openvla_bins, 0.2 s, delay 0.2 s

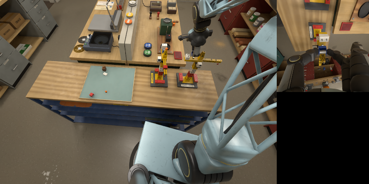R 358 -263 757, 27 32 91, 6 -95 32, 23, tips 0 -25 176, 30 101 174, 0 21 178, -30 95 176. Base. Camera 1697, 0 -49 -87

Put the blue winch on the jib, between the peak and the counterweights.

129 129 131 128 128 128 13 128 128 128 128 128 128 128 128 128 128 128 128 128 128 128
